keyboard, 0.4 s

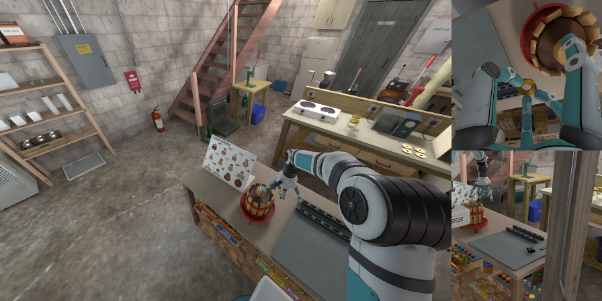R 296 688 457, 1 100 0, 35 0 94, 28, tips 0 -24 133, 89 -29 145, 12 18 133, -12 17 132, -89 -29 145. Base. Camera 954, 0 66 75, 100 0 0

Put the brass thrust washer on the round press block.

> a76 r8 w38 x15 index 2 -1 -1 middle 1 1 0 little -3 0 -1
